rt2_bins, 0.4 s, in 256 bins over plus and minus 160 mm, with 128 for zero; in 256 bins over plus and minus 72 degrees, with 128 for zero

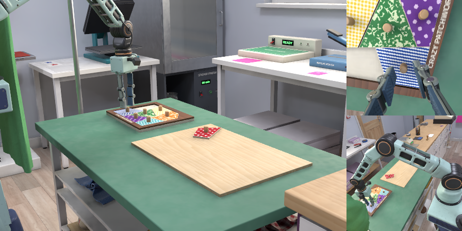R 586 189 59, 1 0 -100, -91 -42 -1, 35. Base. Camera -138 -1324 477, 50 82 -28, 84 -53 -4

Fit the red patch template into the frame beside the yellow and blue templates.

0 139 80 147 128 128 128 191 128 128 128
